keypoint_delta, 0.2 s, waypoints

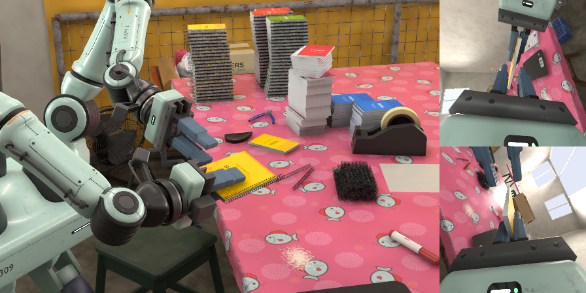R 13 449 945, 74 8 67, 28 -94 -20, 9. L -33 420 1004, 68 34 -65, -29 94 19, 24. Camera 712, -1 38 92, 100 2 0

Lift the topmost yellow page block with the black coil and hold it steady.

R498499498503491498498509502 L490496509487494485511506517
